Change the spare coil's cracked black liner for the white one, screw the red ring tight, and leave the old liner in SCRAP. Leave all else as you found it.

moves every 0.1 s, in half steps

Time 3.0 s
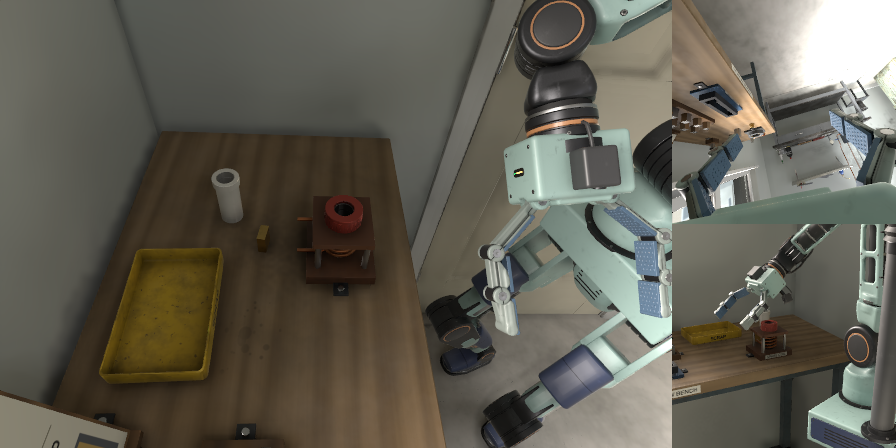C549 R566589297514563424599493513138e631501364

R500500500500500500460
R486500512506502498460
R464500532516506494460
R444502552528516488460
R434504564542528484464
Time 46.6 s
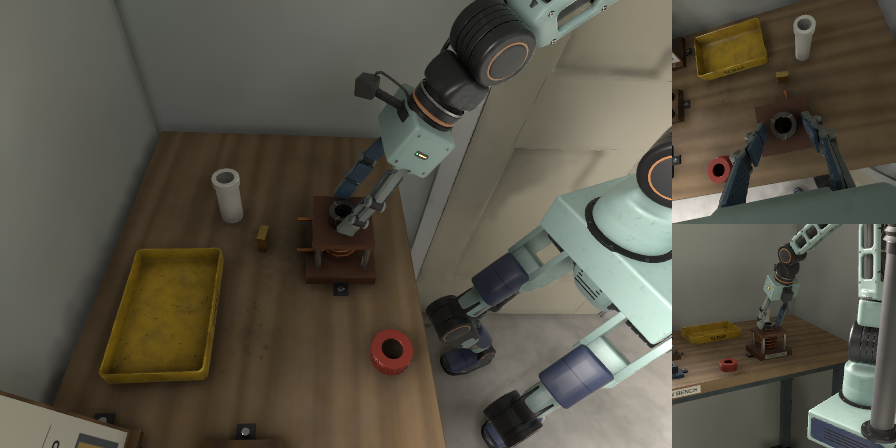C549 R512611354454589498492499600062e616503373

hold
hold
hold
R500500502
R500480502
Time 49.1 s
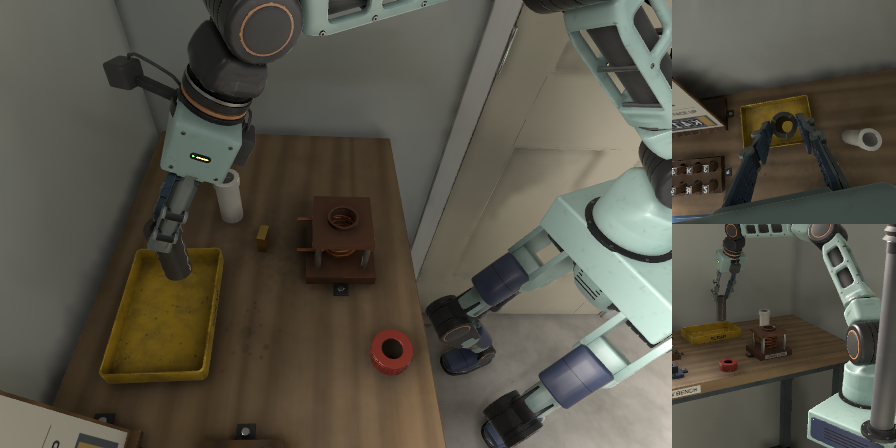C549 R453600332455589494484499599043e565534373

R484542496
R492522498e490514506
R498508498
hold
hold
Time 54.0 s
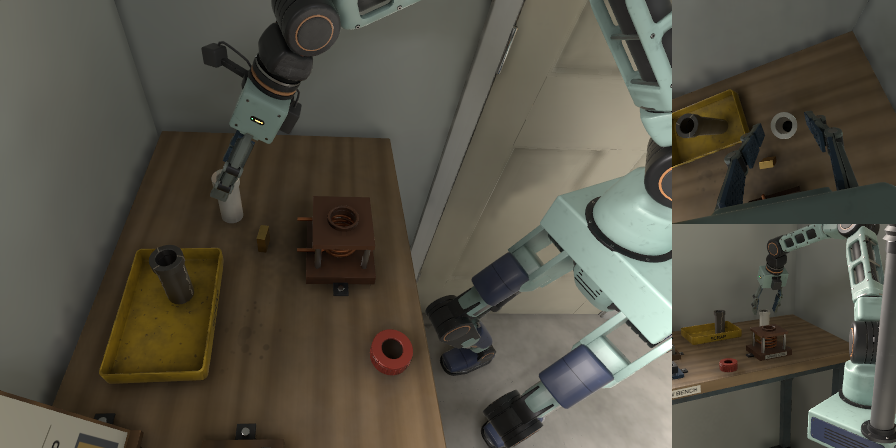C549 R463614372456590503504499600072e576527390

hold
hold
R500500500500500500465
hold
hold
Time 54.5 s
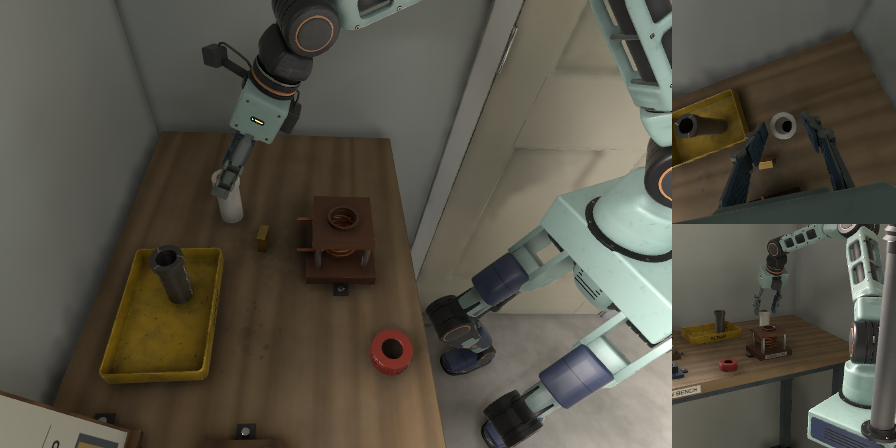C549 R463614373456590503504499600054e576527390

hold
hold
hold
R502482500
R500450498500500500493
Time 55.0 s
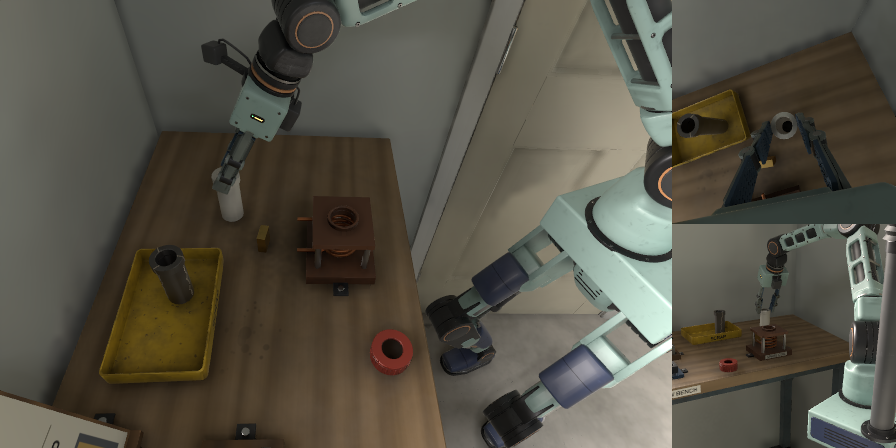C549 R464612373456590503504499600043e577527390

R500416498500500500504e516486500
R500398500500498500500
R512392498500496502500
R532398488500494502500
R558420476500494500500
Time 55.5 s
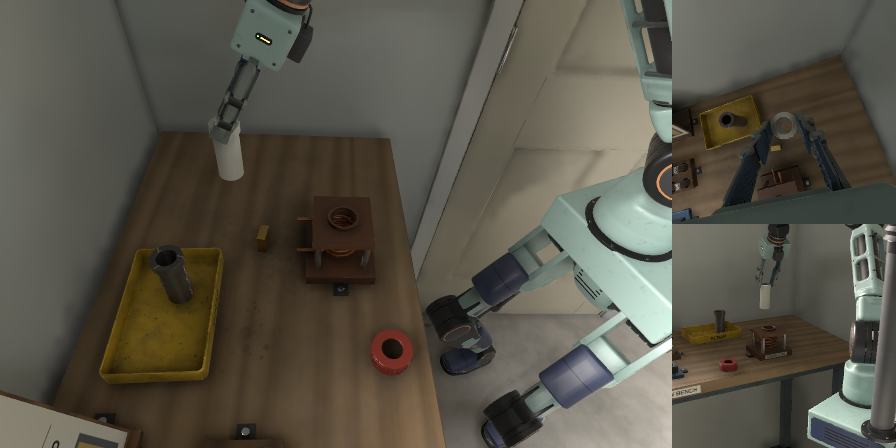C549 R468585371455589501501499600043e584520389

R582454468500494500500
R598480462500494500500
R604492460500492498500e596452474
R604498460500492498500e594458464
R602500462500494498500
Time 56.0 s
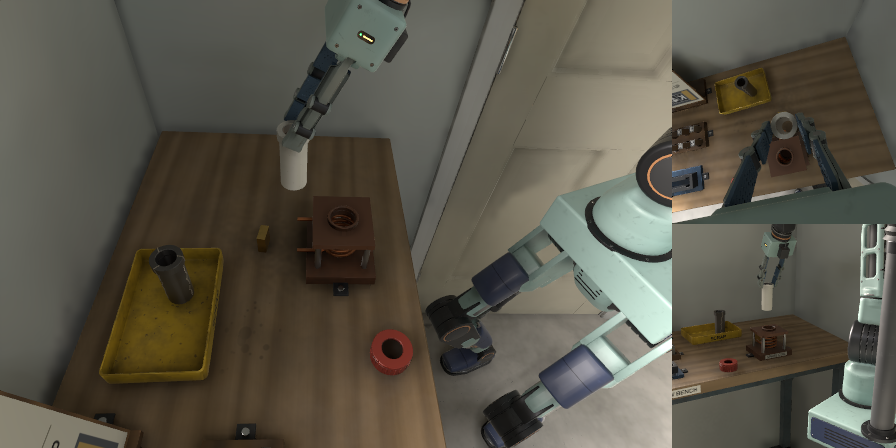C549 R495581360455589499495499600043e609506381

R598506462500494498500
R586518466
R556530478
R526536490
R510530498
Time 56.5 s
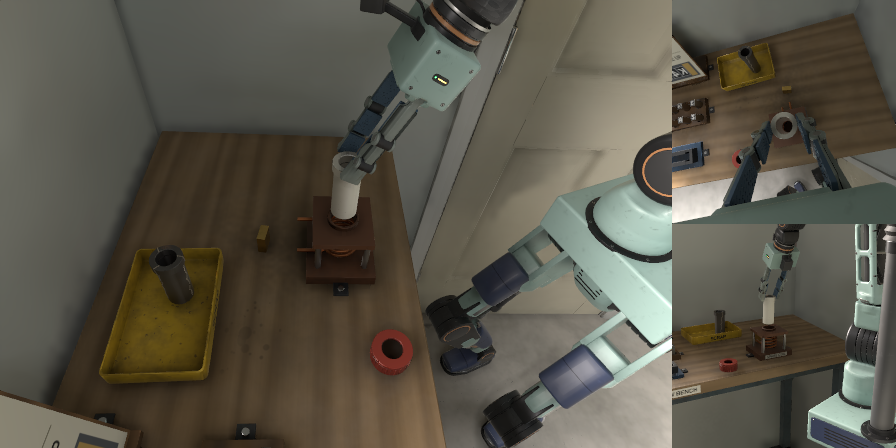C549 R511588354456590498493499600043e627501362

R502514500
hold
hold
hold
R500502500
R500504502
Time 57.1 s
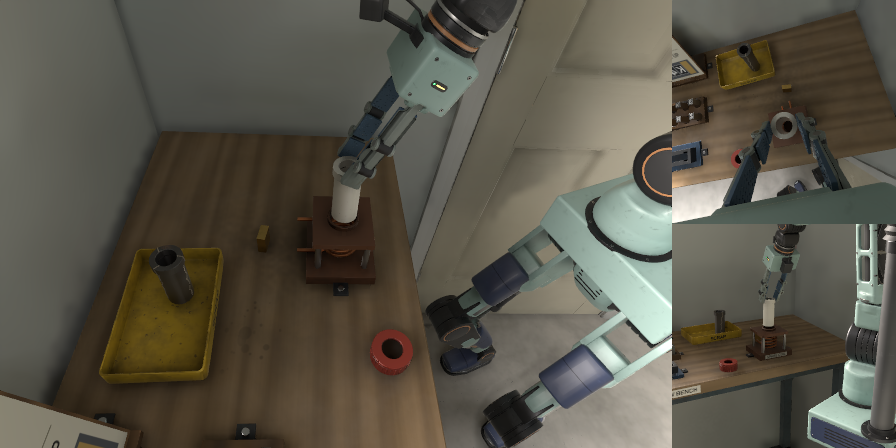C549 R512589354456590498492499600043e626501363

R500508502502498502500
R500508502
R500508500
R500508500
R500508500
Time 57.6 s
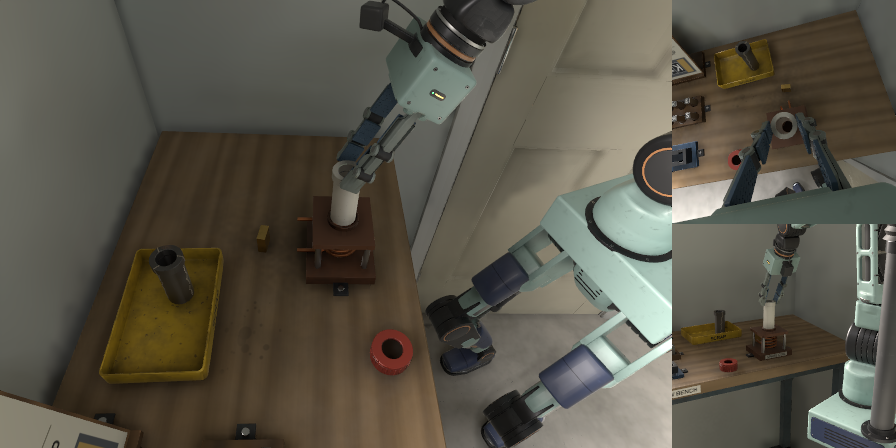C549 R511592354455589498492498600043e626501363

hold
hold
hold
R500522500
R500548500
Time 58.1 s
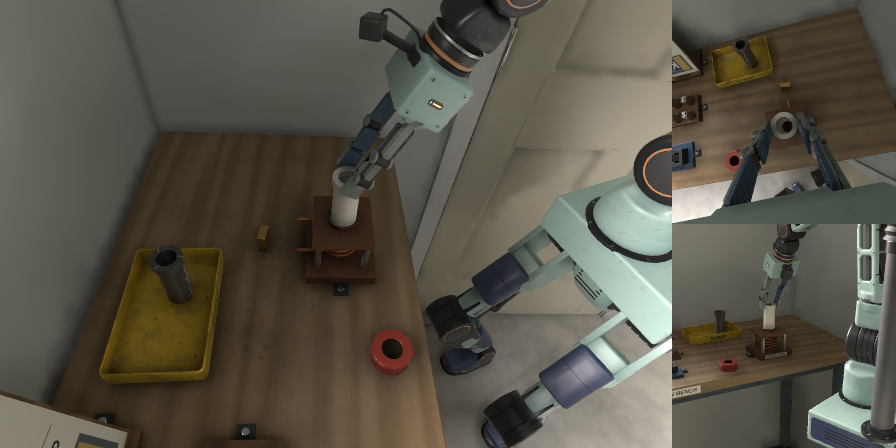C549 R512596354455589498492498600043e625501365

R500560500500502500500
R500558500
R500550500
R500540500
R502526500
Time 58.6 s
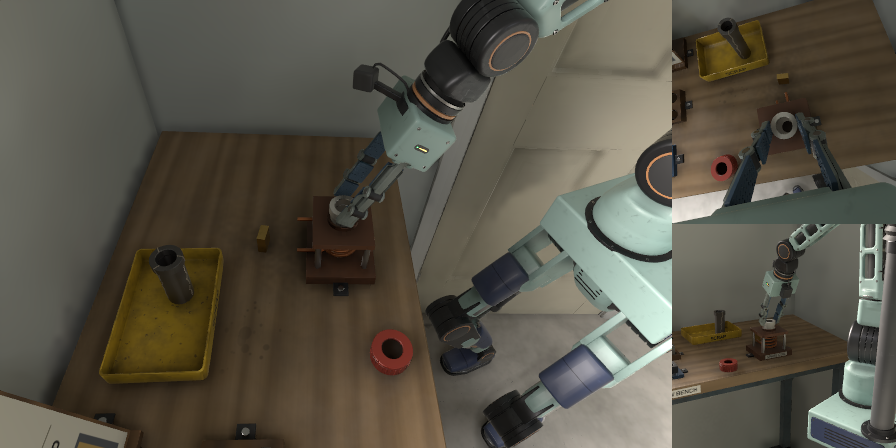C549 R511609354455589499492498600043e617503374

R502520500
hold
R500502500
hold
hold
R500500500500500500533
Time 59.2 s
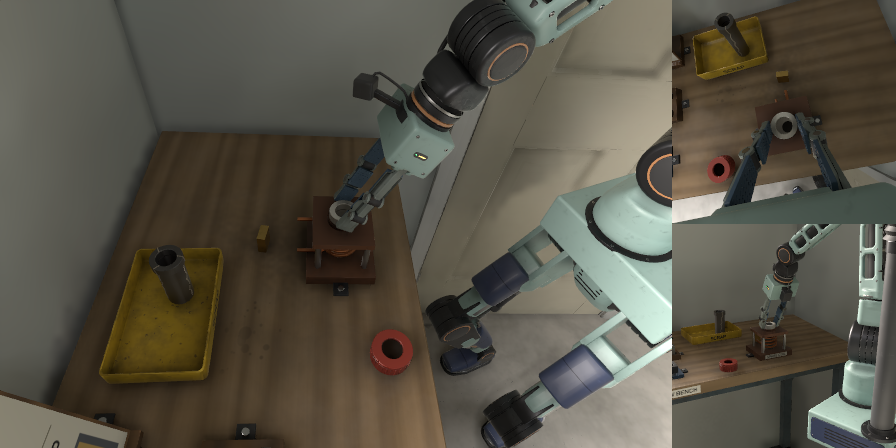C549 R512611354455589499492498600043e615503375

hold
hold
hold
hold
hold
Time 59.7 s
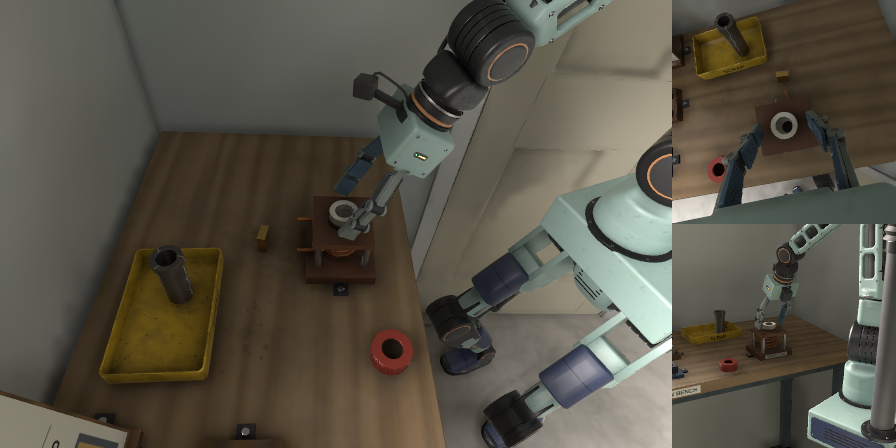C549 R512611354455589499492498600076e615503375

R500482500502496500500e508498502
R500450498504492500500
R510438476510478494500
R526454436520454488500
R534478410530430482500
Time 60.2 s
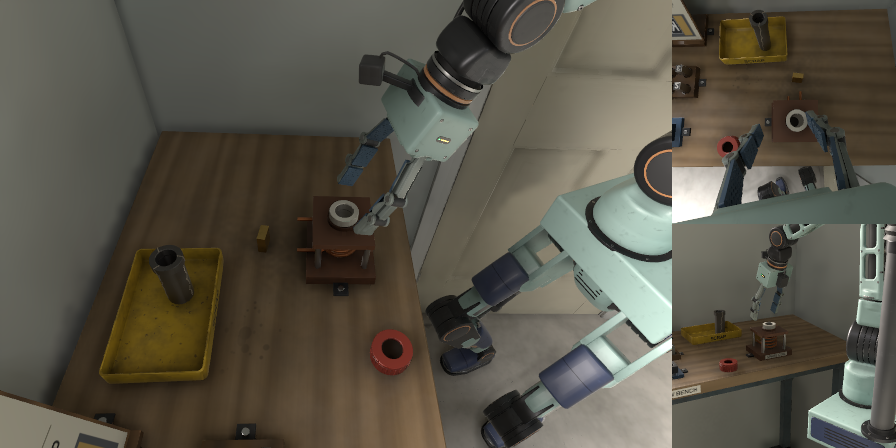C549 R515600345461592498466488593076e620502371

R540496398534414478500
R538506398532406476500e412528548
R540510396528400474500e394540542
R538522402522400474500e384550524
R534540406518398474500e376562508
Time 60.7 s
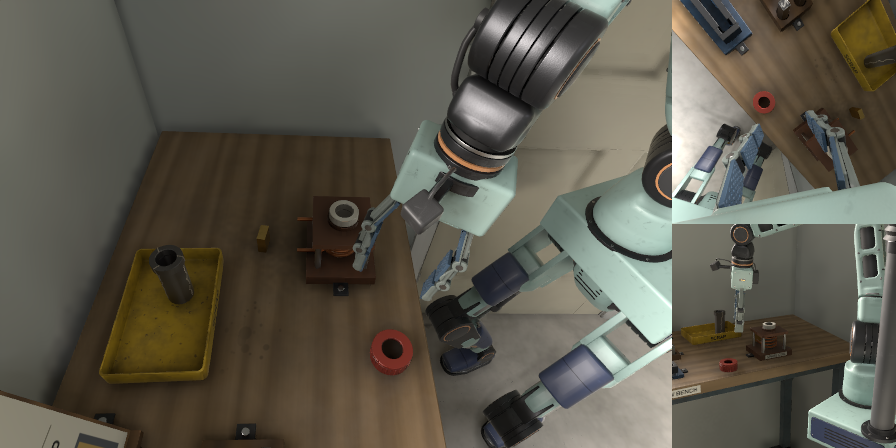C549 R526603317485599500404486524076e597510380

R526560428512400476500
R514576458506408478500
R506574482502424484500
R502560494500448492500
R502536498500472498500
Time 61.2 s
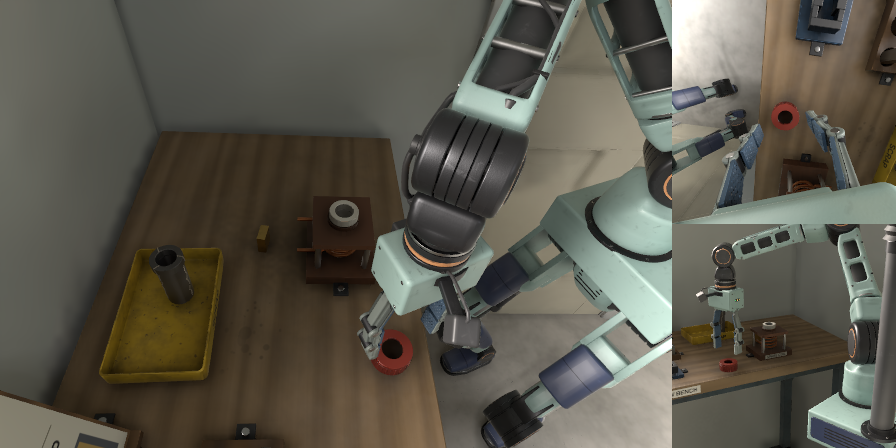C549 R528621309500600501410501456076e572527380

hold
hold
R500498502
hold
R500500500
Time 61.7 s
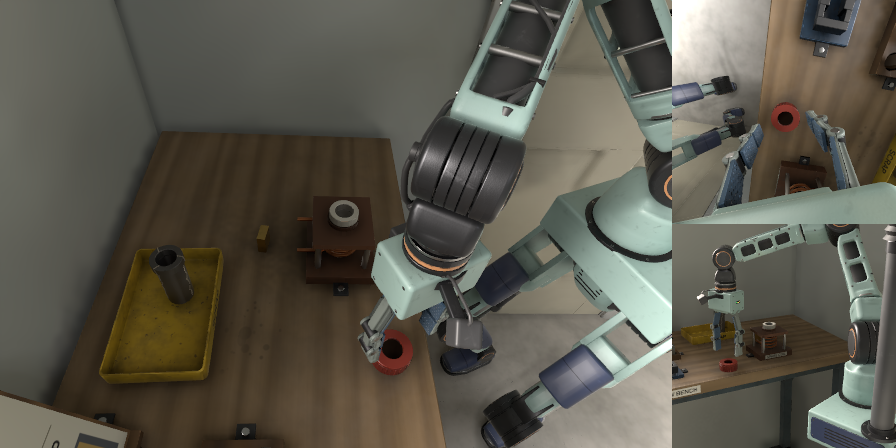C549 R528622309500600501411501454076e572528381

R500504500
R498528504e488514506
R494554506
R496556506
R500544502498500502500
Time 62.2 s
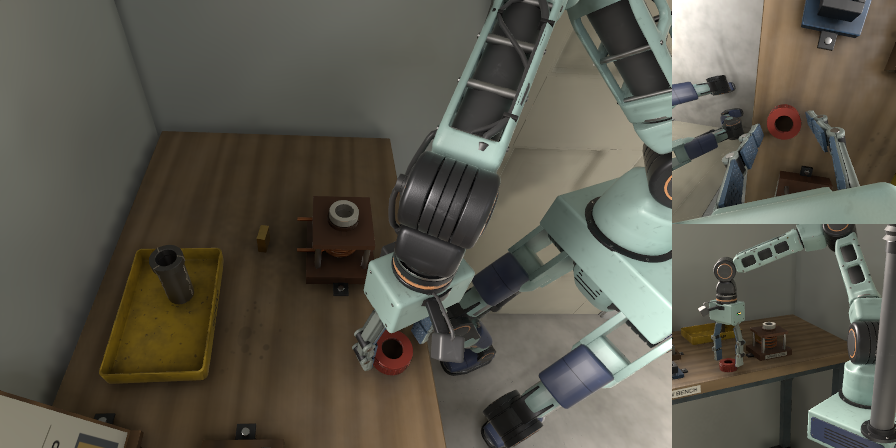C549 R527632310500600501411501454076e568532381

R500524500
hold
hold
hold
R500500500500500500473
hold
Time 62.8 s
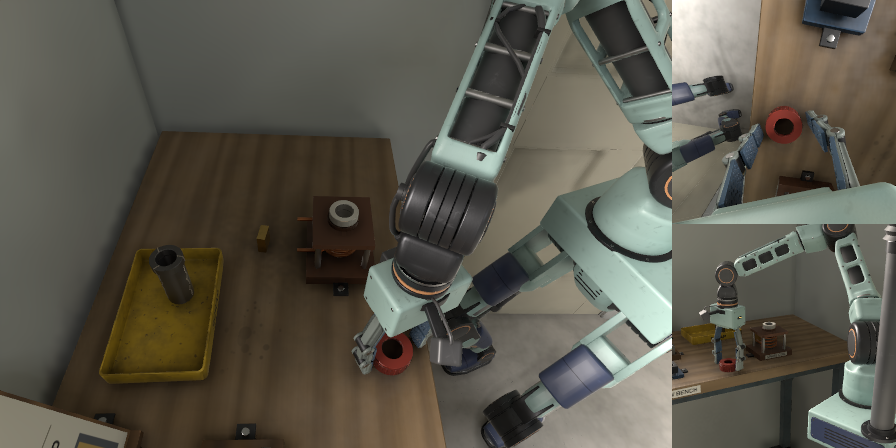C549 R527634310499600500411500454075e568532381

hold
hold
hold
hold
R500482500
